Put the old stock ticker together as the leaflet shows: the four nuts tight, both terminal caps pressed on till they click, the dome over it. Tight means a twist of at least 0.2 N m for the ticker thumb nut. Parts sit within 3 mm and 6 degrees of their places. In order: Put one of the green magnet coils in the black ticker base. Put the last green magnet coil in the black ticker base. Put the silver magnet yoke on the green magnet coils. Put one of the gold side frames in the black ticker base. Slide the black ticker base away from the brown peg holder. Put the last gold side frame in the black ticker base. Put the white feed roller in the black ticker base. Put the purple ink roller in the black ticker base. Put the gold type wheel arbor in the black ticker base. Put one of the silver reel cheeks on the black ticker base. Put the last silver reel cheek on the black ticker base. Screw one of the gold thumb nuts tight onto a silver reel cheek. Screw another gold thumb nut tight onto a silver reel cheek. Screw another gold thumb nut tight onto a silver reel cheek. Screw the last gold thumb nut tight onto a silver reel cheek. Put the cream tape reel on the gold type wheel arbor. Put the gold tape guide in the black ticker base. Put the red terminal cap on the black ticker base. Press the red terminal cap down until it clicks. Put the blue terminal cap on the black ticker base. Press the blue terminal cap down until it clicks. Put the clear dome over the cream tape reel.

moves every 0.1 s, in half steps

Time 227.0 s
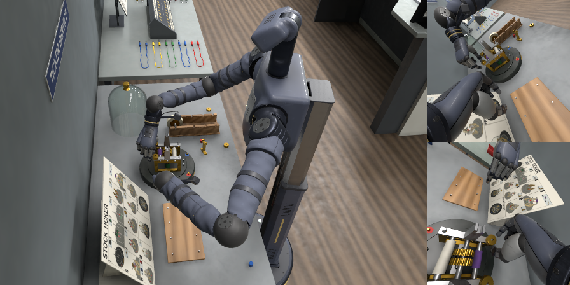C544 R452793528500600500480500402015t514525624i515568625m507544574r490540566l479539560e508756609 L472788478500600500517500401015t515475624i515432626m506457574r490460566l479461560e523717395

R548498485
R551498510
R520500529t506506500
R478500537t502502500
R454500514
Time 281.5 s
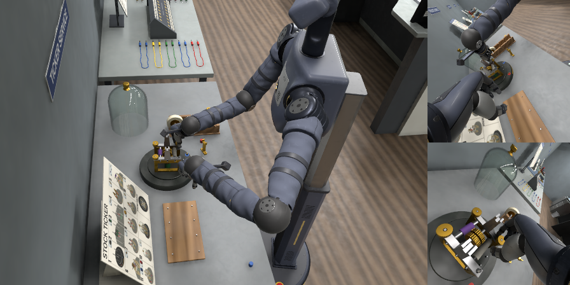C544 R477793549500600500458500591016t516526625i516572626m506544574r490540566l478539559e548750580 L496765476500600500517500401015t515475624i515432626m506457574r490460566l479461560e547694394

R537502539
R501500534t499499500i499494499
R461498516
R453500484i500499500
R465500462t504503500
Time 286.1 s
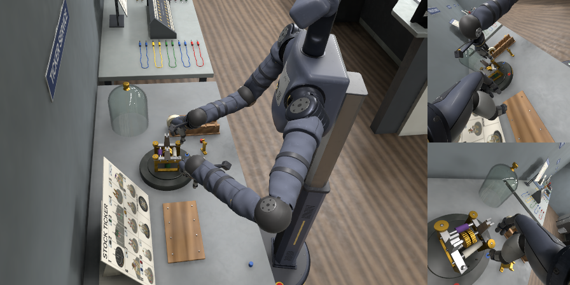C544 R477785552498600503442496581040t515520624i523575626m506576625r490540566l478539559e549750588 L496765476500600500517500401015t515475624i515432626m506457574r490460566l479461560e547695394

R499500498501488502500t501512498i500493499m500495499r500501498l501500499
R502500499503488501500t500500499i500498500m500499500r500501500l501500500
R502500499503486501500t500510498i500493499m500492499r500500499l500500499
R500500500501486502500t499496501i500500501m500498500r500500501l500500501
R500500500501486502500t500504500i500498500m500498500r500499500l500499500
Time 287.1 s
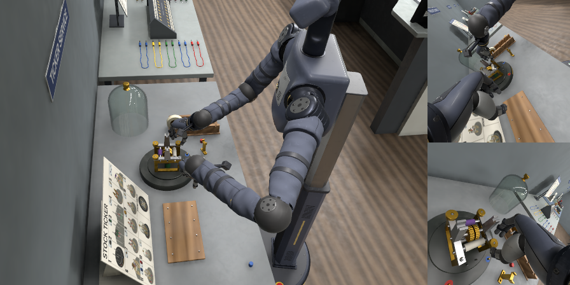C544 R477789552495600505426493567033t515523624i523570625m506571626r490540566l479539560e551750594 L496765476500600500517500401015t515475624i515432626m506457574r490460566l479461560e547694394

R500520500
R500514500
R500510500
hold
hold
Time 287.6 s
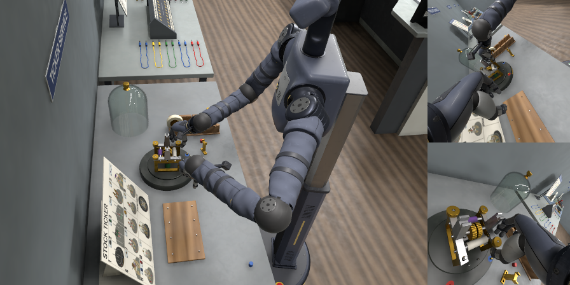C544 R477793552495600505426493567033t515523624i523571625m506571626r490540566l479539560e551750594 L497765476500600500517500401015t515475624i515432626m506457574r490460566l479461560e547694394

Rt500504500i500497500m500495499
Rt500512500i500489500m500487499
Rm500488500
Rt500503500i500497500m500499500
Rt501510497i499500499m500496497r500500498l500500499
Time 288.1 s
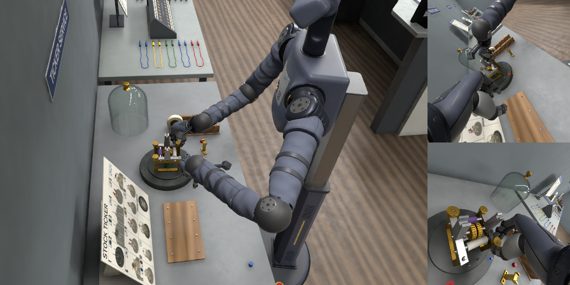C544 R477792552495600505426493567019t515529625i524562625m506564627r490540566l479539560e551750594 L497765476500600500517500401015t515475624i515432626m506457574r490460566l479461560e547694394

Rt502522491i499494497m500490494r500500497l501500497
Rt503529487i498489495m499486492
Rt502524490i499491496m499487494r500500497l501501497
R499500503500504500500t502521493i499491498m499486495r500500497
R501498502501516502500t503524491i499490497m500485494l500500498
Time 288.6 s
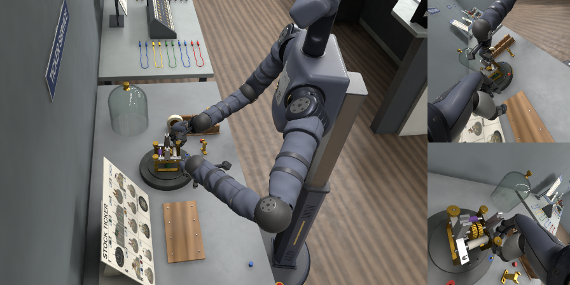C544 R477793552495600505427494568016t515531623i523561624m505564625r490540562l479540556e551750593 L497765476500600500517500401015t515475624i515432626m506457574r490460566l479461560e547694394

R501498502499528503500t503528489i498489497m500484494r500500497l500500498
R501500502498534501500t503530488i498489496m500484493l500500498
R501500504498534501500r500501497l500501498
R502500506499534503500t505529488l500501498
R502500506499536503500r500501498l500501498
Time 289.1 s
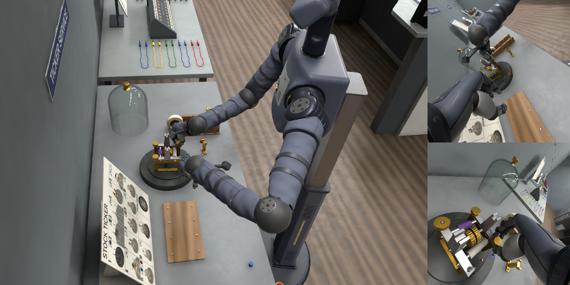C544 R477793552495600505450493586015t513531624i524560624m506564625r490541558l479541553e551751584 L496765476500600500517500401015t515475624i515432626m506457574r490460566l479461560e547694394

R502500506498536501500e487496468
R505500507498536501500
R505500507498536501500t507529488i497489496m500483493r499501499e483492479
R505500507498534501500e480488487
R507500506500522500500e486492493
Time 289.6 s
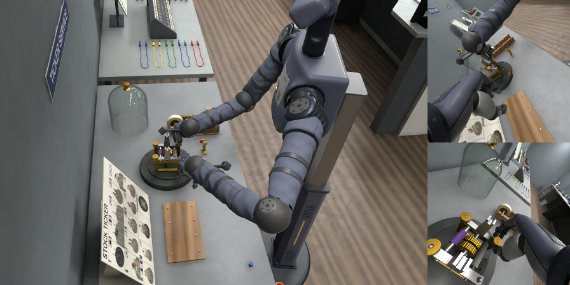C544 R477793552495600504480495598016t513531624i524560624m507564625r490542556l478541551e546749577 L496765476500600500517500401015t515475624i515432626m506457574r490460566l479461560e547694394

hold
hold
Rt508530487m498483492r500501499
Rt507523492i498491497m499487495
R506500504t502508498i499497499m500496498r500501500
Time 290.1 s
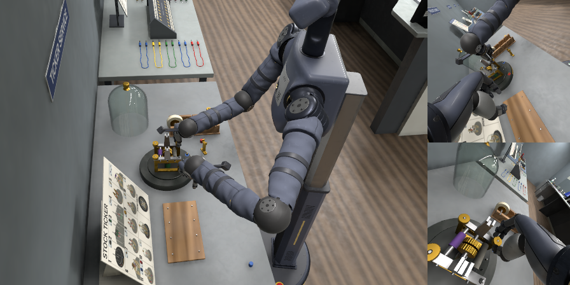C544 R477793552495600505483495598016t513531624i524560624m506564625r490542556l478541551e546749577 L496765476500600500517500401015t515475624i515432626m506457574r490460566l479461560e547694394

R506500504500498500500t500499500i500501500m501501500r500499500e496498510
R505500502502478499500t499498500i500502500m501502500e499500530
R505500502503456497500t500497500i500503500m500503500
R503500503503434497500t500497500i500504500m500504500
R503500501503422497500t501494500i500508500m500505500r500499502l500499501
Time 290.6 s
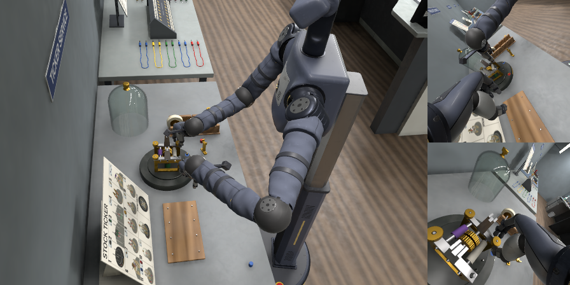C544 R477792552495600505454493589024t513527624i525564625m507567625r490541556l478541551e547749586 L496765476500600500517500401015t515475624i515432626m506457574r490460566l479461560e547694394

R501500497503436497500i499506500r500499506l501498505
R498500494501458497500t501497500i499504501m499502500r500499505l500499504e498492544
R496500495501478497500l500499503
Rt501500500r500501504l500500502
hold
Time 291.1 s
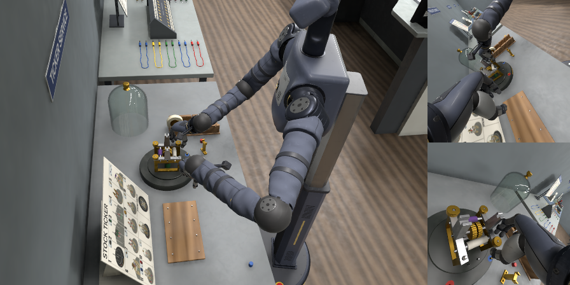C544 R477793552495600505426493567033t514522624i524571626m506571625r490540562l478539556e547748597 L496765476500600500517500401015t515475624i515432626m506457574r490460566l479461560e547694394

Rt501504500i500495500m500496500r500500504l501500503
Rt500511500i500487500m500488500
R501500502t500511500m500488500
Rt500510501i500493500m500495500l500500501
Rt501505498i499496498m500497498
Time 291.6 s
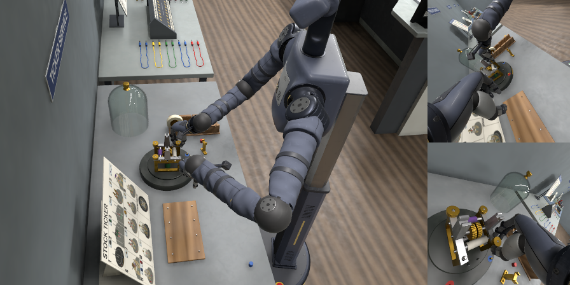C544 R477792552495600505426493567019t515529625i524561626m506563627r490540566l479539559e547748597 L497765476500600500517500401015t515475624i515432626m506457574r490460566l479461560e547694394

Rt502517493i498491496m500492495r500500497l500500498
Rt503527488i497486494m499486493
Rt501519493i498489496m500489495r500500497l501501497
R500500500499502503500t501519493i498489496r500500497l501501498
R501498502499514503500r500500497l501501498
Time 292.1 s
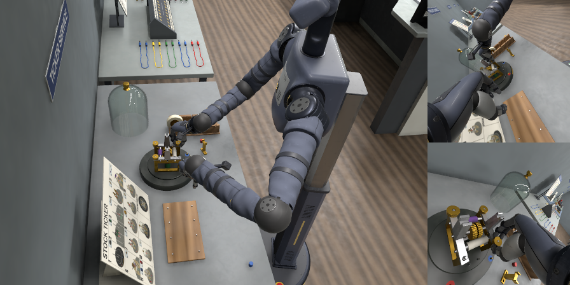C544 R477793552495600505427493568016t516531624i524560625m506563625r490540562l479540556e548748597 L496765476500600500517500401015t515475624i515432626m506457574r490460566l479461560e547694394

R503498501498528501500r500500497l500500498
R501500502498534501500t501521493i497489496m499488495r500500497l500500498
R503500501498536501500t503524491i497487495m499487494l500500498
R503498503499536503500t505527489i497487495m498485493r500501497l500501498
R504498505499536503500t507528489i497486495m498483493l500501498
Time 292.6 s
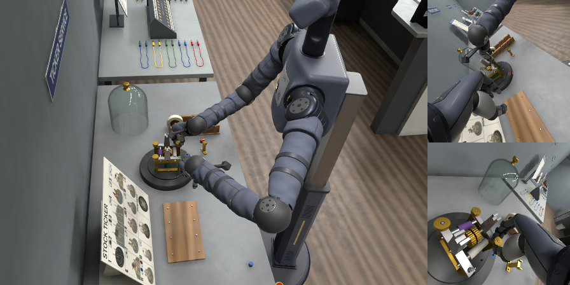C544 R477793552495600504450494586015t511531623i524559625m507564625r490540558l479541553e547749587 L496765476500600500517500401015t515475624i515432626m506457574r490460566l479461560e547694394

R507498506498536501500i497487495l500501498
R509498505500536500500t510528488m499483492r500501499
R509500505500536500500e491496471
R511500506498534501500t508522492i498491496m500487494e490494476
R510498504498522501500t503507498i499497499m500495498e498496484
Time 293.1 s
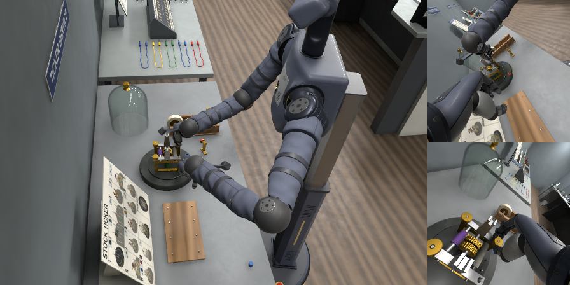C544 R476793552494600504479495598015t510531623i524558625m506565625r490542557l478542551e545748579 L496765476500600500517500401015t515475624i515432626m506457574r490460566l479461560e547694394

R510500503500506500500t500499500i500501500m500501500r500499500e500500496
R510500503502482499500t500498500i500502500m499501500
R508498503503458497500t500497500i500503500m500502500
R505500502505434496500t500496500i499503500m500504500
R503500501505422496500t502493501i500509500m500505500r500499502l500499504
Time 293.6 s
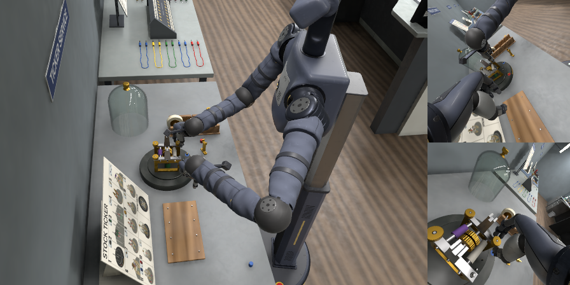C544 R477792552495600505461494592022t510528623i524563625m506567626r490541557l478542551e547749586 L497765476500600500517500401015t515475624i515432626m506457574r490460566l479461560e547694394

R500500500503436497500t504495501i499510500m500503500r500499506l500499503
R497500497501458497500i500507500r500499505l501498506e499492546
R499500496500478500500i500501500m501500500
Rt501500500r500500502l500500503
Rr500500502l500500502
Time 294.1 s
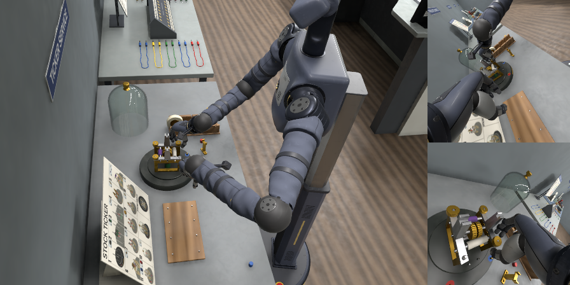C544 R477793552495600505426493567034t514522624i524572625m506571626r491540562l479539557e548748597 L496765476500600500517500401015t515475624i515432626m506457574r490460566l479461560e547694394

Rt501504500i500496500m500495499r499501504l500500502
Rt501511500i500488500m500487499
Rt501511500i500488500m500488500
Rt500510500i500494500m500501500
Rt501505499i499498499m499496498
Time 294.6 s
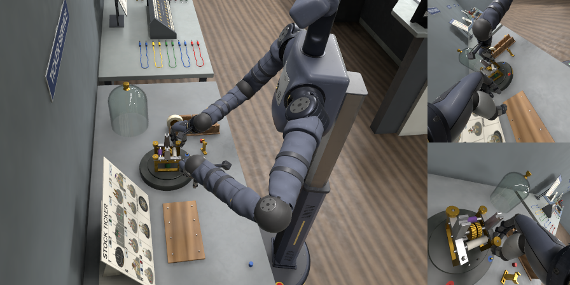C544 R477792552494600504426493567019t515529625i524562626m507564627r490540566l479540560e548748597 L496765476500600500517500401015t515475624i515432626m506457574r490460566l479461560e547694394

Rt502517494i498492497m499490495r500500497l500500498
Rt503525489i497486494m499484493
Rt502520493i498488496m500487495r500500497l501500497
Rt503523492i498487496m500485494r500500497
R500498500t504526490i498486495m500484493l501501498
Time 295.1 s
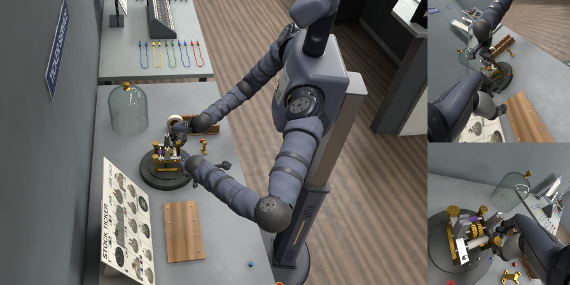C544 R477793552495600504426493567017t514531624i524561625m506564625r490540563l479540557e548748597 L496765476500600500517500401015t515475624i515432626m506457574r490460566l479461560e547694394

R500498500500502500500t504525491i498487496m499485494r500500497l501501498
R500500500500514500500t503522492i497489496m499487495l500500498
R500500500498528501500r500501497l500500498
R501500502498536501500t504526491i497488496m500485494l500500498
R503500503498536501500t506529489i497486495m500484493r500501497l500501498
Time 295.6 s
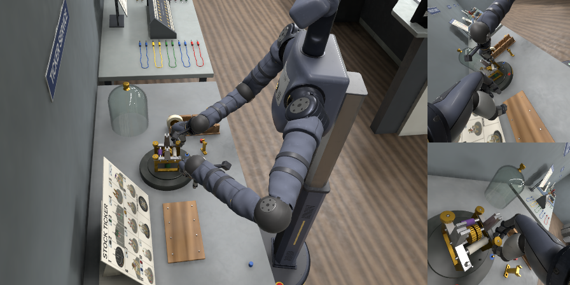C544 R477793552495600504436493577017t513530624i524561625m506564626r490541559l479540554e547749591 L496765476500600500517500401015t515475624i515432626m506457574r490460566l479461560e547694394

R504500505499536503500t507532486i497485494m499482491l500501498
R506500504499536503500r500501498
R507500506498536501500t506530487l500501499
R509500507500536500500r500502499
R509500507500536500500e491496471
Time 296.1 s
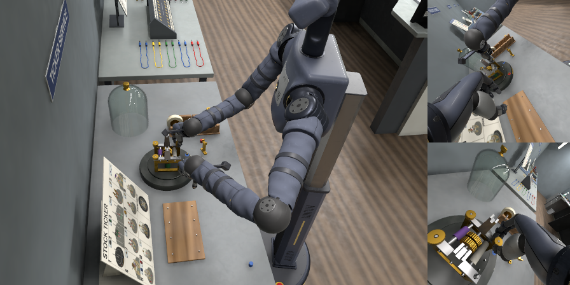C544 R476793552494600504468494594014t512532624i523559625m506564626r490542556l478542551e546749581 L496765476500600500517500401015t515475624i515432626m506457574r490460566l479461560e547694394

R511500506498534501500t509529487i498488495m499480491e490494476
R511500506500522500500e496498484
hold
Rt512528488i497490496
hold
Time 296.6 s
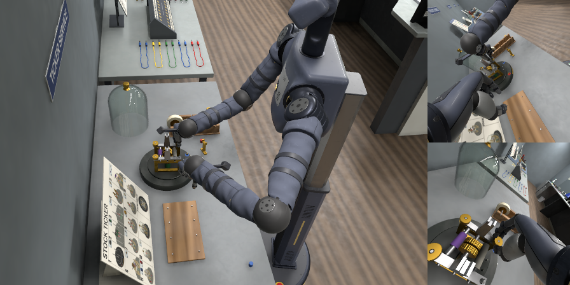C544 R476793552494600505482494598014t510532623i524558624m506565626r490543556l478542551e545748578 L496765476500600500517500401015t515475624i515432626m506457574r490460566l479461560e547695394

R504498500500500500500
hold
R505498502
hold
R502498499500500500500
hold
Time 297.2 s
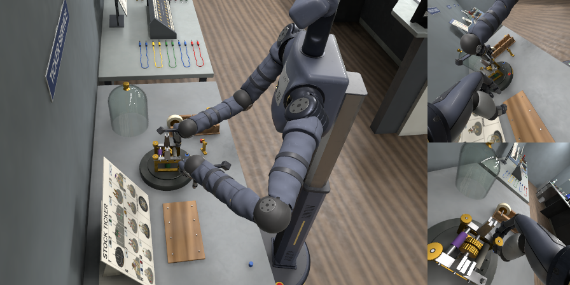C544 R476793552494600505481494598014t512532623i523558624m505565626r490543556l478542551e544748578 L496765476500600500517500401015t515475624i515432626m506457574r490460566l479461560e547695394

Rt512528488m500479490
hold
R502500499500500500500
hold
hold
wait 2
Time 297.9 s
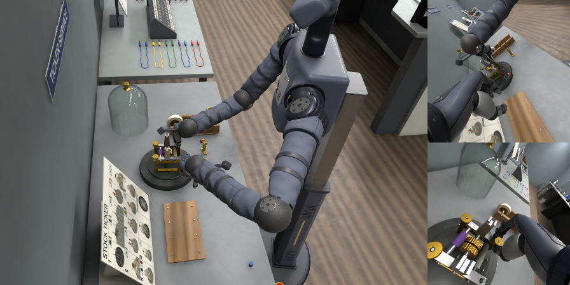C544 R476793552494600505480494598014t514532623i523558625m508565626r490543556l478542551e544748578 L496765476500600500517500401015t515475624i515432626m506457574r490460566l479461560e547695394

R505498502499500496500t506516495i499494498m498488495
R509498507495494493500t501501500i500499500m500499500
R509494507495490493500t500499500i500501500m500501500
R509486505498490494500t499498500i499502500m501503500
R507480501499486496500t499498499i499503499m500504499
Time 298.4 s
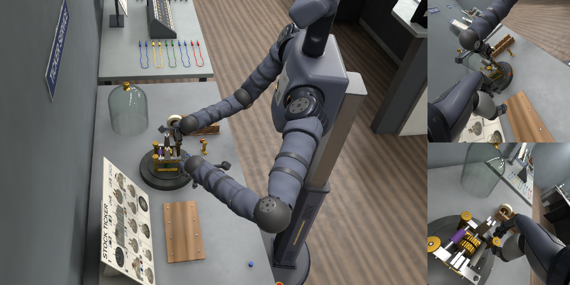C544 R477791552499600502472498596021t514529624i524562625m508567626r490543556l478542551e545749581 L496765476500600500517500401015t515475624i515432626m506457574r490460566l479461560e547695394

R505476507497482497500t499494499i500507499m500506499r500499502l500499501
R510478530497482499500t501491500i500511500m499507499r500498504l501498503
R517482558499484498500t501493501m499504500r500497505l501498506
R523488573499486498500m499502500r500499506l500499504
R525490572500488500500m499500500l500500502e531500576
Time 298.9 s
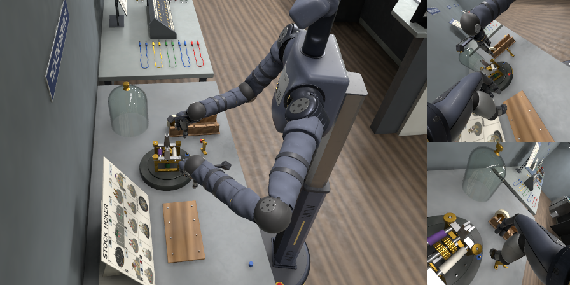C544 R482786565500600500458500591038t514520624i523572625m507574625r490540562l478540556e550750594 L496765476500600500517500401015t515475624i515432626m506457574r490460566l479461560e547695394

R520492555r500500504l500500502
R512494534500496500500
R503498514
R501500502r500500501l501500501
hold
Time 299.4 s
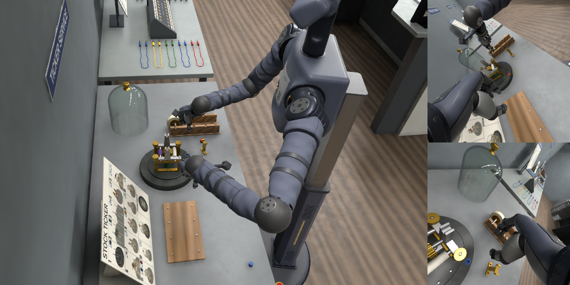C544 R484785571500600500455500589038t515520624i523573625m506574625r490540566l479540558e554749603 L496765476500600500517500401015t515475624i515432626m506457574r490460566l479461560e547695394

Rl500500501
Rl500499501
hold
hold
R500500500
hold
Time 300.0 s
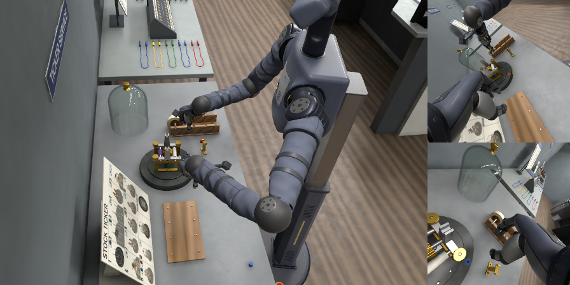C544 R484785571500600500455500589038t515520624i523573625m506574625r490540566l479539559e554749603 L496765476500600500517500401015t515475624i515432626m506457574r490460566l479461560e547695394

hold
Rt500499500i500502501m500499500
Rt500493501i499510502m499491496
Rt500481502i496519502m498478480
Rt500473500i495526499m499472461
Rt501476497i495522497m501481457
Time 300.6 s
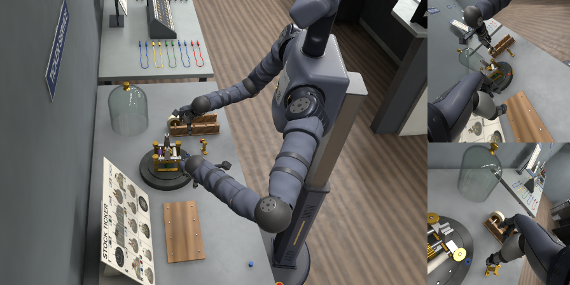C544 R484785571500600500455500589059t514497626i519597626m505546595r490540566l479539559e554749603 L496765476500600500517500401015t515475624i515432626m506457574r490460566l479461560e547695394

Ri496513497
Ri497505498m501499491
Rm500500496
hold
hold
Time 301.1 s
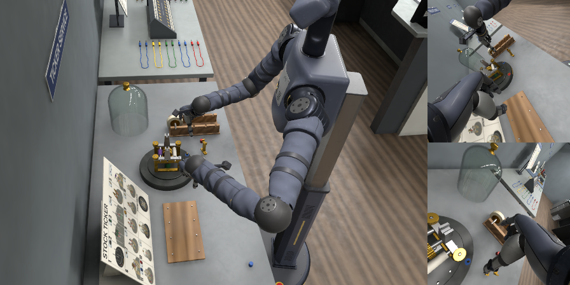C544 R484785571500600500455500589071t515488623i515606624m506543574r490540566l479539559e554749603 L496765476500600500517500401015t515475624i515432626m506457574r490460566l479461560e547695394

hold
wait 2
R501486502t500510502i500489502
R504478509500498500500t500517502i500482502
R512494536500494500500t500515501
R522516565500488500500t500510500i500489500
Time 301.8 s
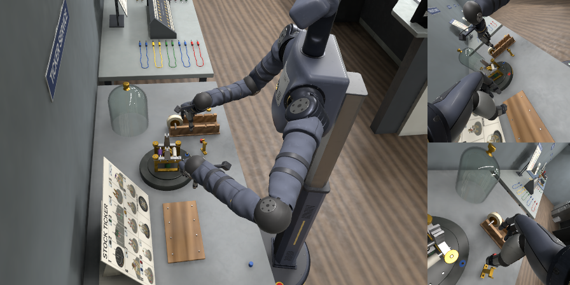C544 R486783576500600500452500588047t516504625i515588626m506543574r490540566l479539559e555749607 L496765476500600500517500401015t515475624i515432626m506457574r490460566l479461560e547695394

R528526581500484500500t500509499i500489499e552482582
R531530589500484500500t500511500i500489500
R530530591500484500500t500511500i500490500
R529530589500482500500t500509500i500495500
R529530589500482500500t500501500i500497500
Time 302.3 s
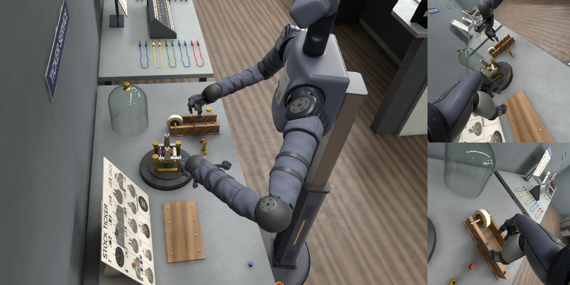C544 R493791599500600500440500580027t515517625i516575625m506543574r490540566l479539559e572742629 L497765476500600500517500401015t515475624i515432626m506457574r490460566l479461560e547695394

R531530589500482500500t500510498i501486497m500500498r500500498l500501499e555444577
R532530591500484500500t500499500i500499500m500500501r499500500l501500500e549436573
R530530591500484500500t500510498i500491498m500500499r500500499l500500499
R530530591500484500500t500498500i499506501m500500501r500500501l500500501
R530530591500482500500
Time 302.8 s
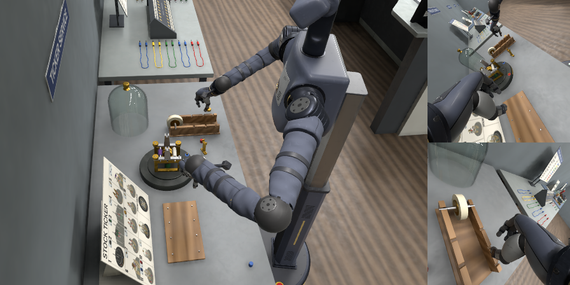C544 R503800626500600500427500568018t515523623i516569625m506543573r490540565l478539559e585725647 L497765476500600500517500401015t515475624i515432626m506457574r490460566l479461560e547695394

R531530589498482501500
R531528587498484501500t500498501
R528526581500486500500
R524524570500486500500
R516516550500490500500
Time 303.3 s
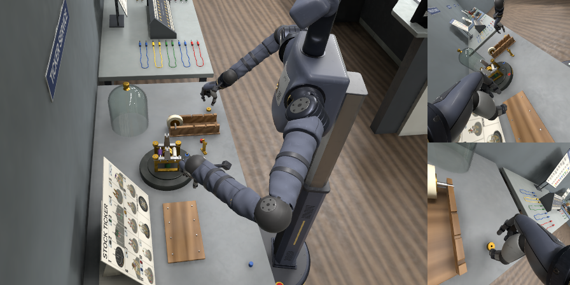C544 R510807648500600500417501556023t515520625i515573625m506543574r490540566l478539560e591711655 L497765476500600500517500401015t515475624i515432626m506457574r490460566l479461560e547695394

R510510530500494500500
R505504513
hold
hold
R500500500
R500504500
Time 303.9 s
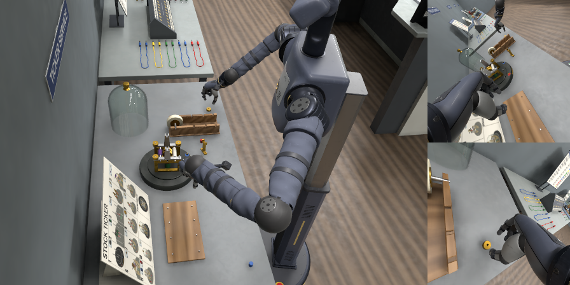C544 R511808650500600500416501555023t515520625i515573625m506543574r490540566l478539560e591709656 L497765476500600500517500401015t515475624i515432626m506457574r490460566l479461560e547695394

R500518500e496512495
R502532499
R501544502
R501550502501500502500
R500544500
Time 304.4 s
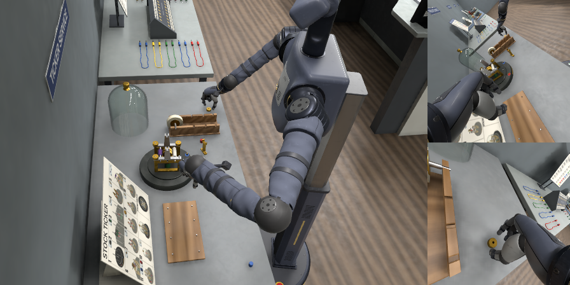C544 R511819650500600500416500555023t515520625i515573625m506543574r490540566l478539560e591716652 L496765476500600500517500401015t515475624i515432626m506457574r490460566l479461560e547695394

R502532499
R502518499
hold
hold
Rt500505500i500497500
Rt500512500i500489500
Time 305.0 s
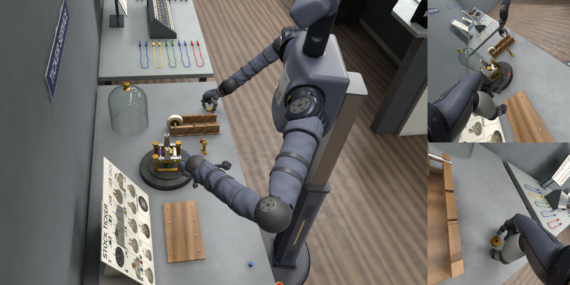C544 R512822650500600500416500555021t515521625i515572625m506543574r490540566l478539560e591720650 L497765476500600500517500401015t515475624i515432626m506457574r490460566l479461560e547695394

hold
Rt500505499i500497500l501500499
Rt501508498i501495498m500501498r500500498l501500498
Rt501512497i501490497m500500497r500500497l501500497
Rt501511497i501490497m500500497r500500497
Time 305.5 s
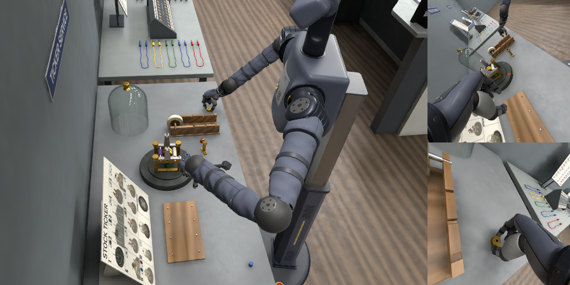C544 R512822650500600500416500555009t515530624i515564625m506544571r490540564l479539557e591720650 L497765476500600500517500401015t515475624i515432626m506457574r490460566l479461560e547695394

Rm500500497r500500497l500500497
Rt500511497i501490497m500500497r500500497
R498500501m500500497r500500497l500500498
Rm500500497r500500497l501501498
hold
Rt501511497m500500497r500501497l500501498
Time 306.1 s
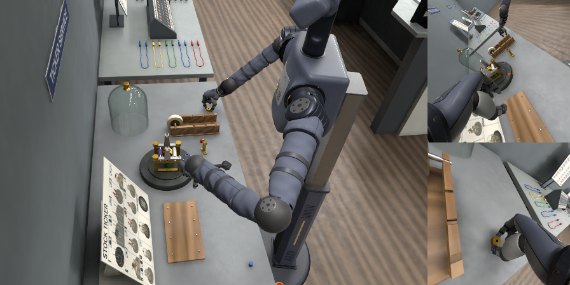C544 R511822650500600500416500555009t515530624i515564625m506544567r490540559l479540554e591720650 L497765476500600500517500401015t515475624i515432626m506457574r490460566l479461560e547695394

R500498500
R500482500
R500462500m500501498r499501499l500501499
R500436500
R500414500
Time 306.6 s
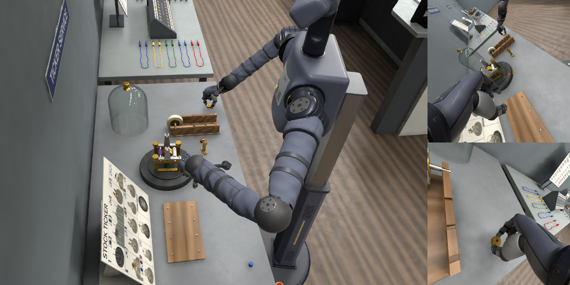C544 R511814650499600500417500555009t515530624i515564625m506544563r490541557l478542552e592714654 L496765476500600500517500401015t515475624i515432626m506457574r490460566l479461560e547695394

R502400499r500502499l500500499e490406540
R499394496e485394538
R497396486499502498500e480398530
R493400473499504498500
R486412450500506500500
